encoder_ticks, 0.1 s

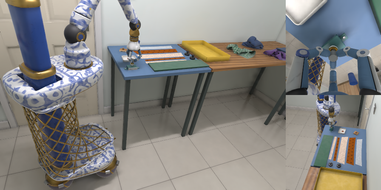R joints 7 29 -8 121 7 31 82, 438 -90 859, 0 0 -100, -21 -98 0, 19, tips 0 -17 132, 15 8 133, -16 8 133. Torso joints 530. Base. Camera -520 -862 1404, 69 47 -56, 61 -79 10
2123,2372,1958,3422,2132,2405,2980,19,0,-17,132,15,8,133,-16,8,133,530,0,0,2048

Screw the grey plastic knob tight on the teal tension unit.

2044,2378,1864,3425,2214,2410,3249,4,0,-7,126,0,-1,121,0,0,121,530,0,0,2048
